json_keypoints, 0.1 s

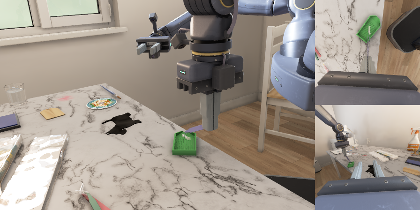R 580 128 164, 0 100 -5, 100 0 0, 32. L 357 478 86, 0 0 -100, -75 -67 0, 1. Camera 329 942 300, 25 -90 -35, -97 -24 -6
{"right": {"points": [579.1, 7.8, 169.7, 553.3, 127.8, 164.0, 605.7, 127.6, 164.2]}, "left": {"points": [357.8, 478.1, 206.2, 349.4, 470.8, 86.3, 365.3, 484.9, 86.2]}}

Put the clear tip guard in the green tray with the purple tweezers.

{"right": {"points": [579.2, 7.7, 169.8, 553.3, 127.7, 164.1, 605.7, 127.5, 164.3]}, "left": {"points": [357.6, 479.2, 197.5, 349.9, 472.3, 77.6, 364.8, 485.6, 77.5]}}
